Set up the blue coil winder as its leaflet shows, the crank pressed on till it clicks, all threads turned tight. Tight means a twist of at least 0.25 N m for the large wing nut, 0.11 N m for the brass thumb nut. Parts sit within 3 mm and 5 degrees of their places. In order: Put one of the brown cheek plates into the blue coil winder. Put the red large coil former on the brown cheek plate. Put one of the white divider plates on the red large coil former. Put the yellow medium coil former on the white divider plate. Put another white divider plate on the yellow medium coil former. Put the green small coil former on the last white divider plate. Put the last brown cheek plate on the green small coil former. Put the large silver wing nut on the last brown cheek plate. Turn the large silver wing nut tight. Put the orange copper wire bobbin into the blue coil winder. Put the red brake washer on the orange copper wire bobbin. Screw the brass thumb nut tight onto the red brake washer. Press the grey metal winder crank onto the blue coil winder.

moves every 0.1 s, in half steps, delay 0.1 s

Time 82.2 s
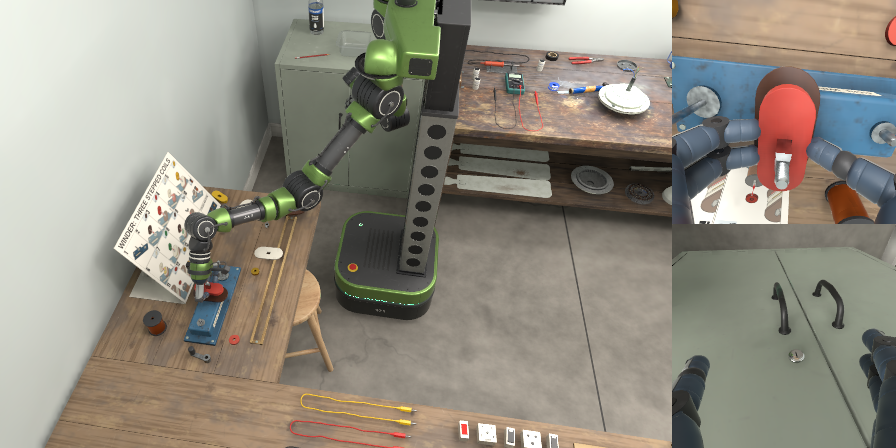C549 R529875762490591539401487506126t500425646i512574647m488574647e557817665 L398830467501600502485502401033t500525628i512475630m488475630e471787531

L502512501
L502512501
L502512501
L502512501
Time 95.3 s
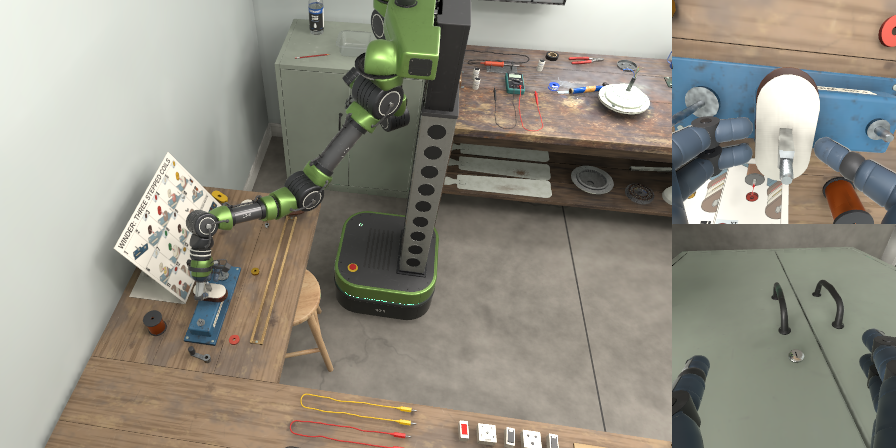C549 R529875762490591539401487506126t500425646i512574647m488574647e557817665 L398827467500600498485498401047t500532629i512468631m488468631e472788533

L502430515498502501500
L500432529491502510500
L500442546484504520500
L501460571479508531500
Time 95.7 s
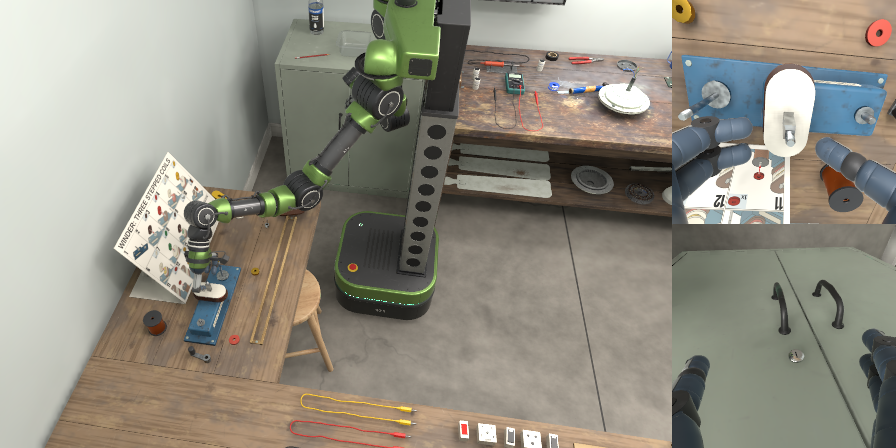C549 R529875762490591539401487506126t500425646i512574647m488574647e557817665 L398817469497600496484495401048t500533629i512468631m488468631e472790535

L501472592477510537500
L500486616478514540500
L498496632481516538500
L496502645484518533500
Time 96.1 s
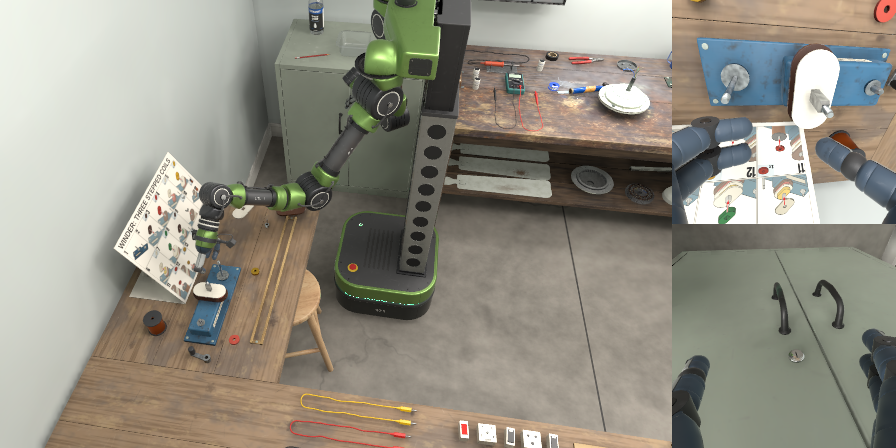C549 R529875762490591539401487506126t500425646i512574647m488574647e557817665 L397813484477596485481480404048t500533629i512468631m488468631e483803547

L493504648488518528500
L493506648492518521500
L494506646496518515500
L492506645499520512500
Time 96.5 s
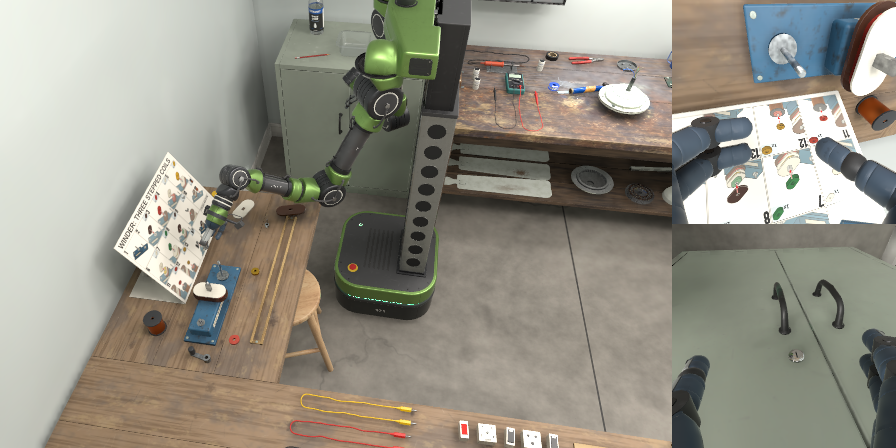C549 R529875762490591539401487506126t500425646i512574647m488574647e557817665 L396814506462590481475470408048t500533629i512468631m488468631e494811560

L492506645499520510500
L492506645501520511500
L492506645501518511500
L493506643499518510500
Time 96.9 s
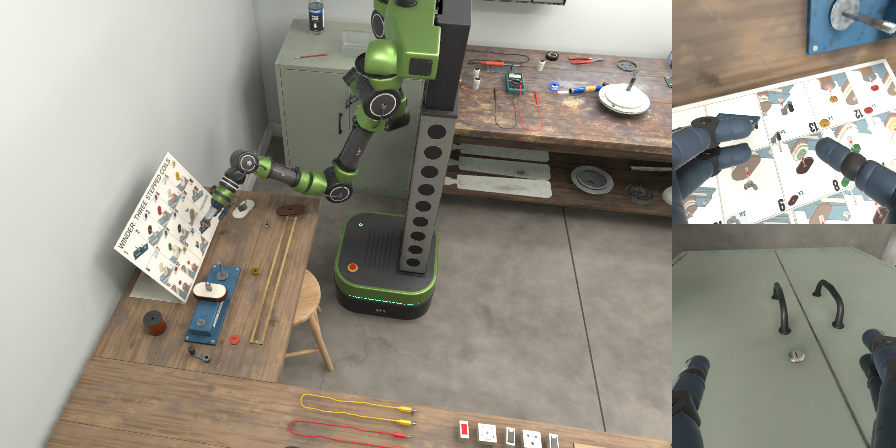C549 R529875762490591539401487506126t500425646i512574647m488574647e557817665 L394815529455588485468468411048t500533629i512468631m488468631e500814567

L493506643500518508500
L492504645500518506500
L492504645499518502500
L491504643500518494500
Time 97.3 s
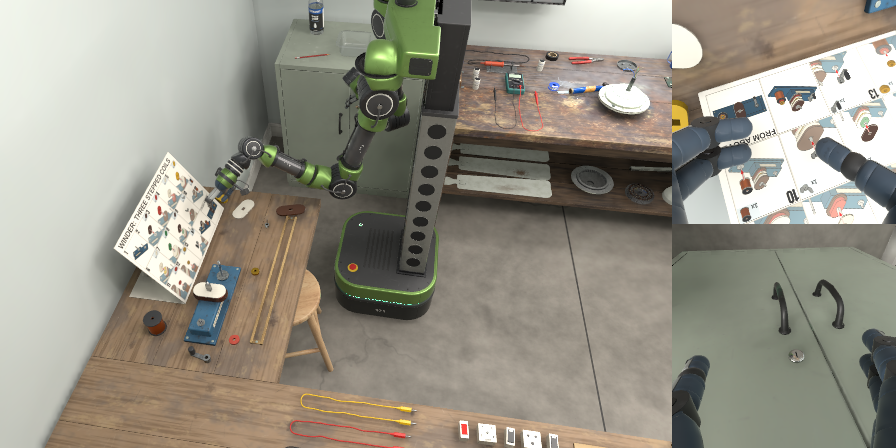C549 R529875762490591539401487506126t500425646i512574647m488574647e557817665 L392816555449586489460466415048t500533629i512468631m488468631e504815573

L489504640501518484500
L488502630499514473500
L490502618498512464500
L491500599496510463500
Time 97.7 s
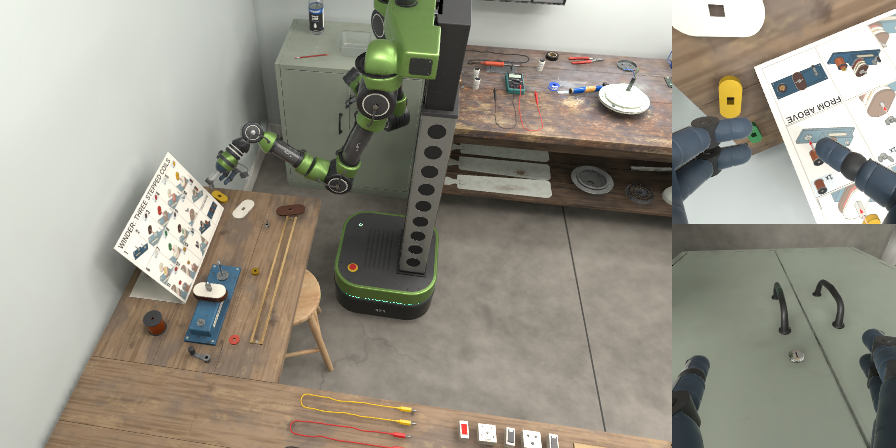C549 R529875762490591539401487506126t500425646i512574647m488574647e557817665 L390817576459591492450470419048t500533629i512468631m488468631e497812579

L494500579497508468500
L498500551498506479500
hold
L502498509500502494500
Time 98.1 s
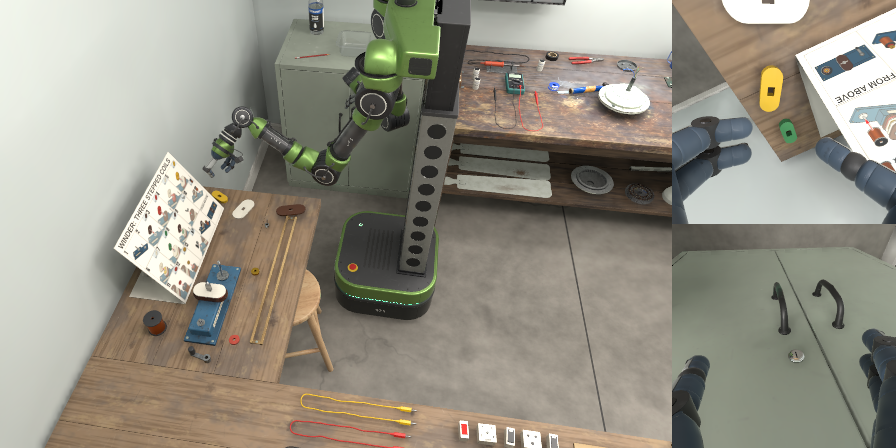C549 R529875762490592539401487506126t500425646i512574647m488574647e557817665 L390817586471595491443476421048t500533629i512468631m488468631e489809583

hold
hold
hold
hold
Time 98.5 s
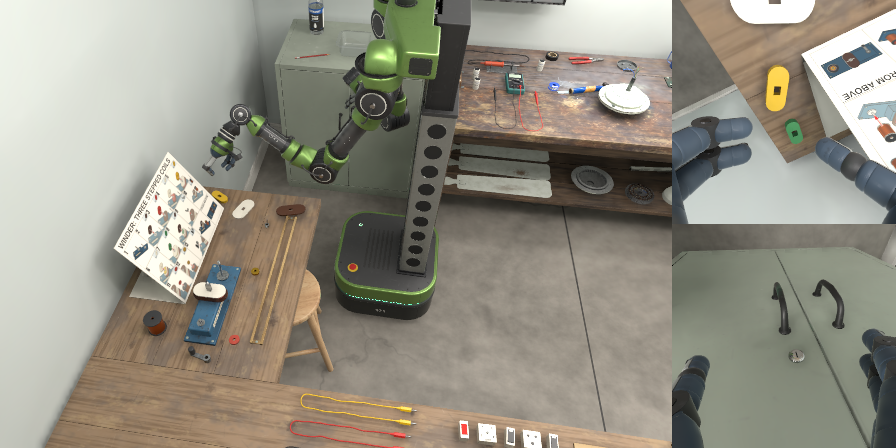C549 R529875762490592539401487506126t500425646i512574647m488574647e557817665 L390817587473596491442477422048t500533629i512468631m488468631e488808584

hold
L501500496
hold
hold
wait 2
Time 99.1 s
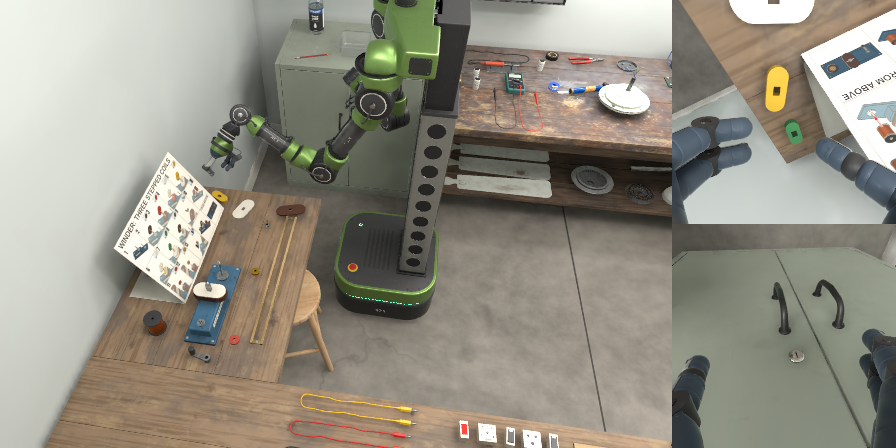C549 R529875762490592539401487506126t500425646i512574647m488574647e557817665 L390818586473596491442477422048t500533629i512468631m488468631e488808583

R502504499 L502504499
R502516499e500516500 L502514499e500516500
R502534499e500534500 L502532499e500534500
R501552498e499550502 L501552498e500550500
R500566500e499556502 L500566500e502558499
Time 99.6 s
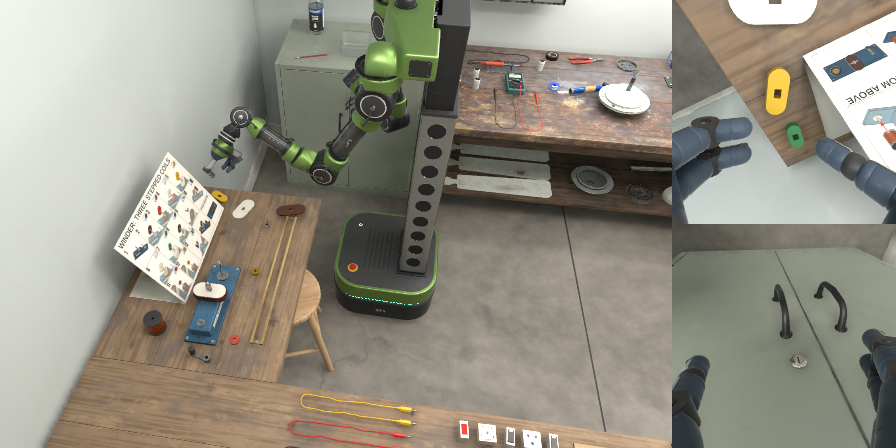C549 R529879762490592539401487506126t500425646i512574647m488574647e557821665 L390822586473596491442477422048t500533629i512468631m488468631e489812583

R500564500e499558502 L500564500e502558501
R500562500e499558502 L502562501e502558501
R502556499e500558500 L502556499e500558500
R502554499e500558500 L502554499e498558499
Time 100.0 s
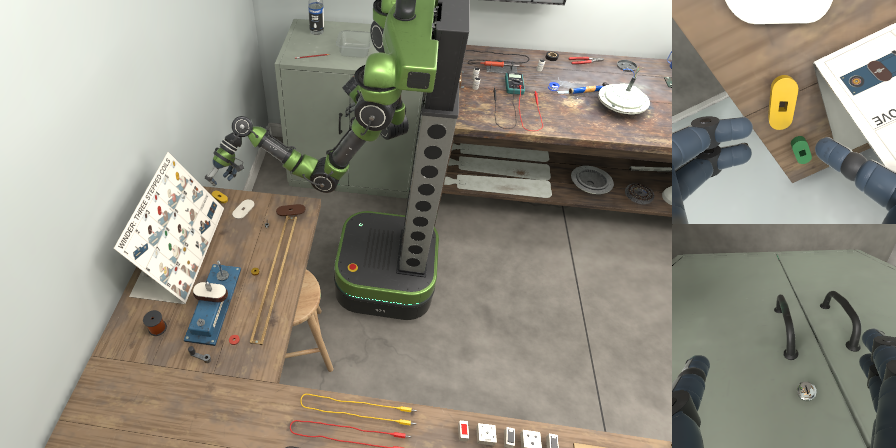C549 R529890762490592539401487506126t500425646i512574647m488574647e557830665 L390832586473596491442477422048t500533629i512468631m488468631e489821583

R502544499e500558500 L502544499e493556502
R500528500e500542500 Le493538502
hold
hold
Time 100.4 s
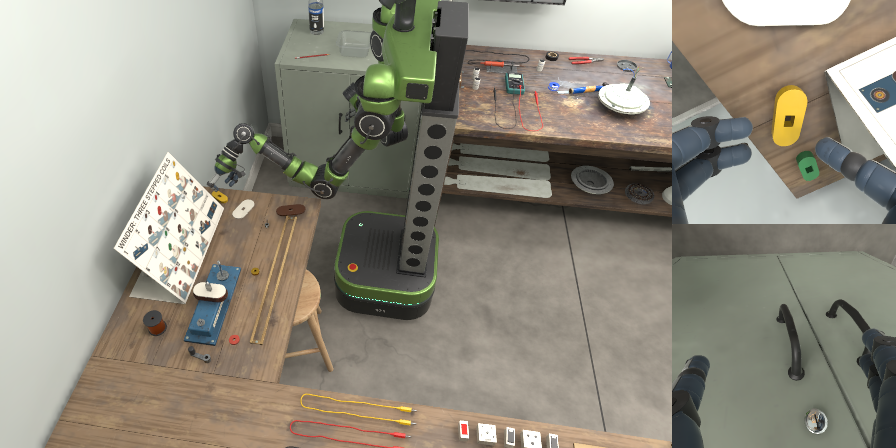C549 R529895762490592539401487506126t500425646i512574647m488574647e557837665 L390838586473596491442477422048t500533629i512468631m488468631e488828583

hold
hold
L495508505500500506500
L489514509
L487514511499500496500
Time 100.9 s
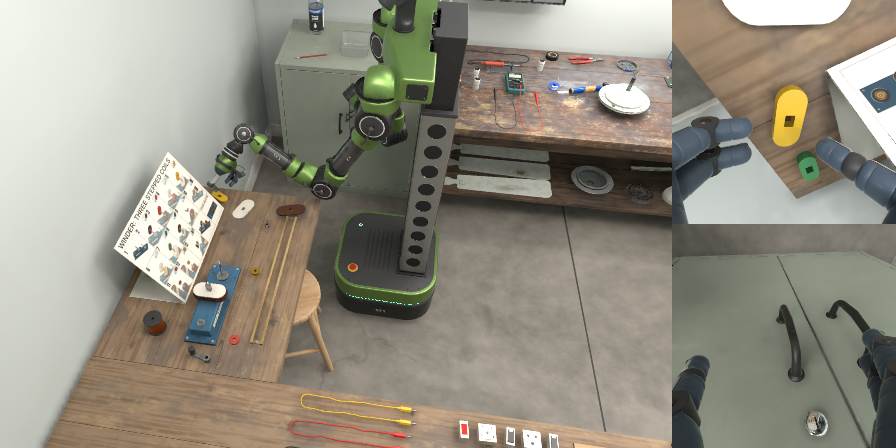C549 R529895762490591539401487506126t500425646i512574647m488574647e557837665 L389838587472596491443476422048t500533629i512468631m488468631e489829583

L489510509498500479500
L490504506497498466500
L493504504495498459500
L493502504496498455500
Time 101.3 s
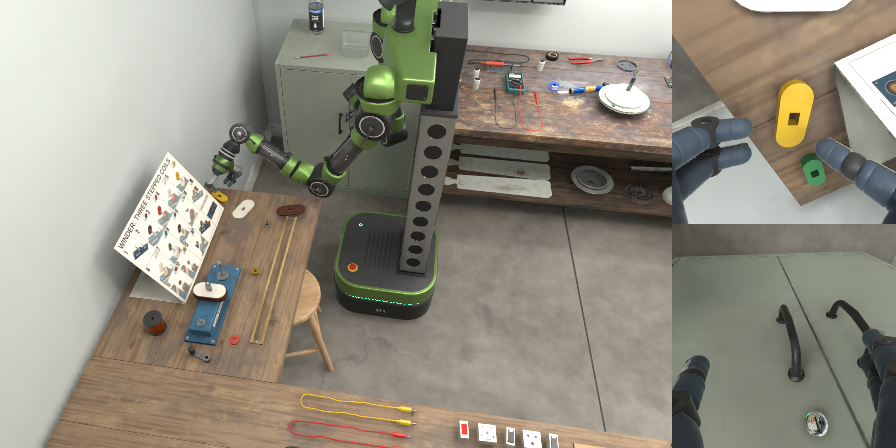C549 R529895762490592539401487506126t500425646i512574647m488574647e557837665 L387840588482598490441481422048t500533629i512468631m488468631e481825585

L491500504496498455500
L487500502497498453500
L483498501496498455500
L478484496496500457500
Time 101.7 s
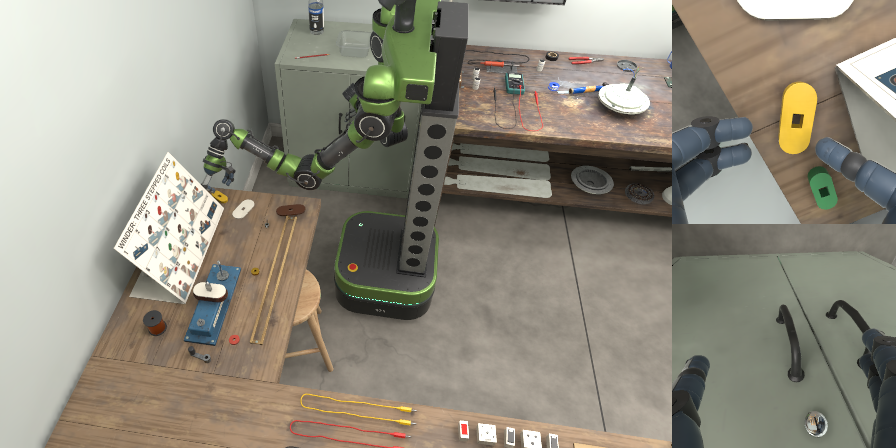C549 R529895762490592539401487506126t500425646i512574647m488574647e557837665 L386841589507599487438494421048t500533629i512468631m488468631e469815588

L476472489498500464500
L479474488
L482488489500500492500
L490498493
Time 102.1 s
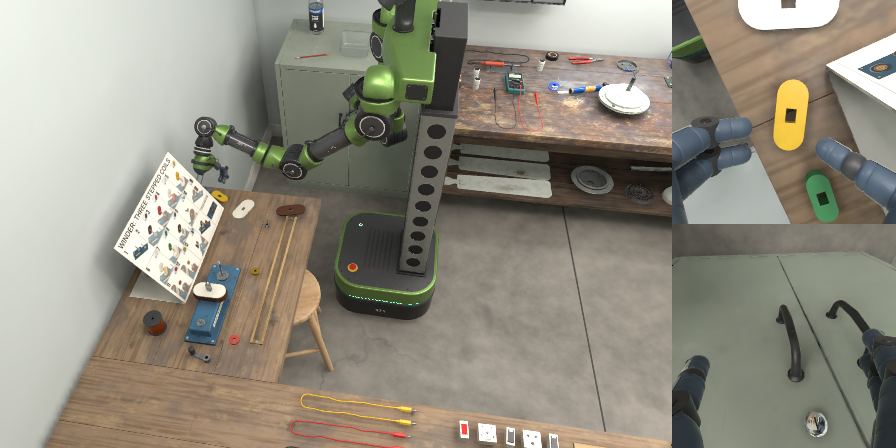C549 R529895762490592539401487506126t500425646i512574647m488574647e557837665 L383838588525596486438505421048t500533629i512468631m488468631e460806589

L495500496501500504500
hold
hold
hold
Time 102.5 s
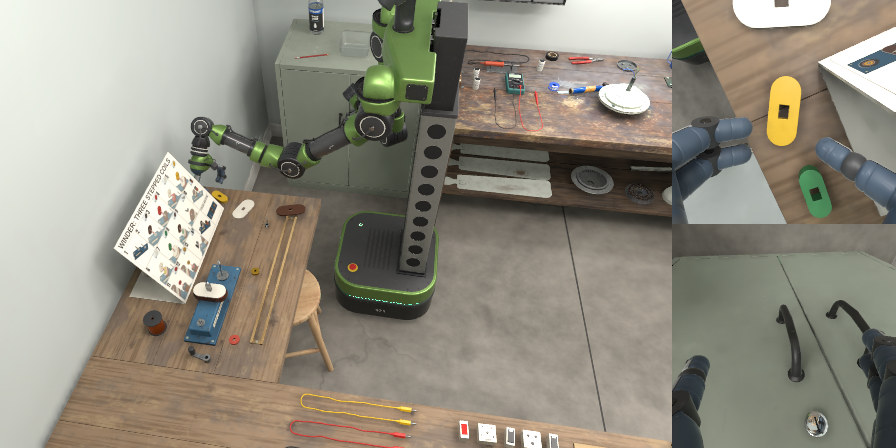C549 R529895762490592539401487506126t500425646i512574647m488574647e557837665 L382838587524596486438504421048t500533629i512468631m488468631e460806588

L505516497500502500500t500496501i500504500m500504500
L509532496500504500500t500498500i500501500m500502500
L514548496t500494498i500504498m500504498
L514552494t500499499i500501499m500501499
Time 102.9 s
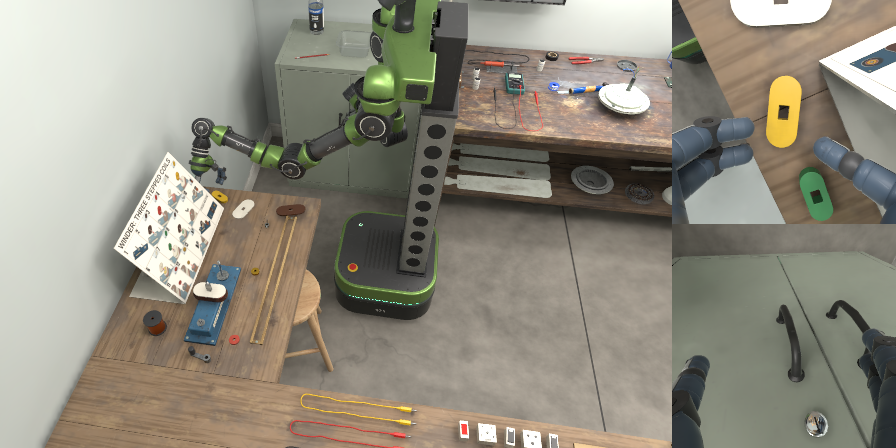C549 R529895762490592539401487506126t500425646i512574647m488574647e557837665 L382842587524596486437504422043t500530629i512470631m488470631e462808588

L514548494t500495499i500504499m500504499
L512538493t500500501i500501501m500502501
L507524496t500497500i500502500m500502500
L505512497t500502501i500500501m500500501
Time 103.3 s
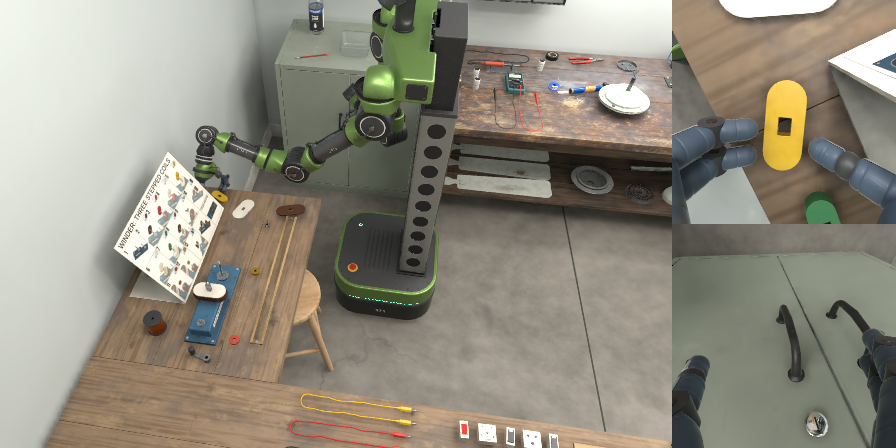C549 R529895762490592539401487506126t500425646i512574647m488574647e557837665 L384848586524596486437504422038t500527629i512473630m488473630e464811587

hold
hold
Lt500496501i500504500m500504500
Lt500493501i500508500m500507500
Lt500496499i500503499m500503499
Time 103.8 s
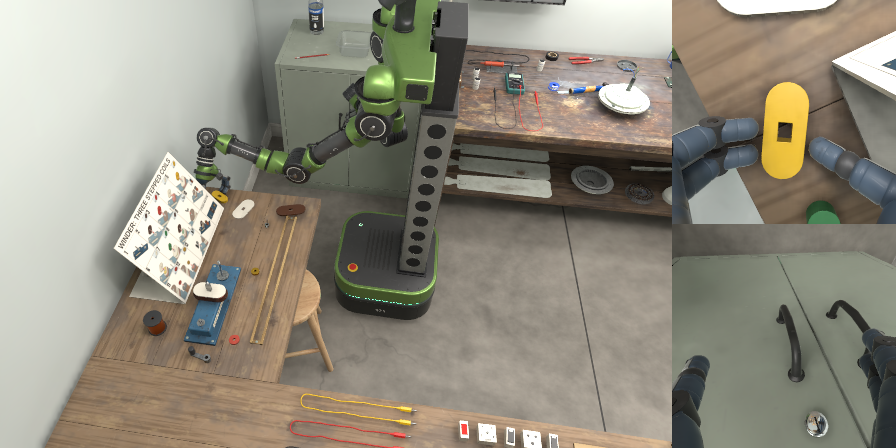C549 R529895762490592539401487506126t500425646i512574647m488574647e557837665 L384849586523596486437504422035t500526629i512474631m488474630e465811587

Lt500492496i500506498m500506498
Lt500490495i500507497m500508497
Lt500494497i500505498m500505498
Li500505499m500506499
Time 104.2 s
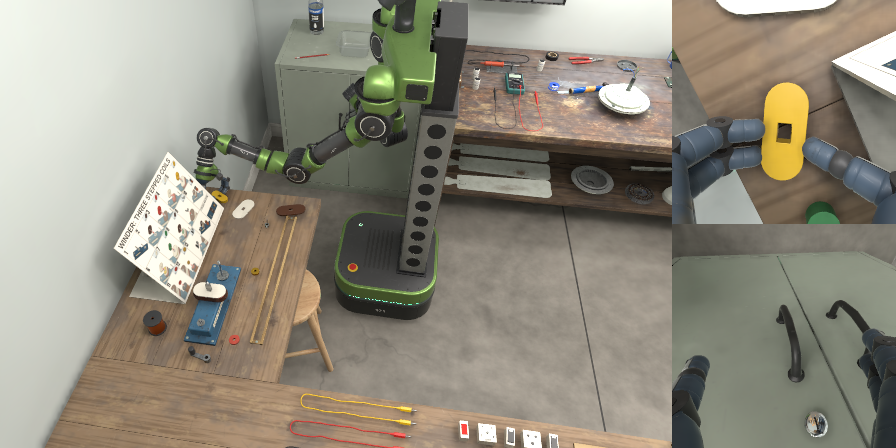C549 R529895762490592539401487506126t500425646i512574647m488574647e557837665 L384849586524596486437504422027t500522628i512478630m488478630e465811587

hold
hold
L501498498t500494498i500505498m500506498
L501496498t500495498m500505498
L501492498
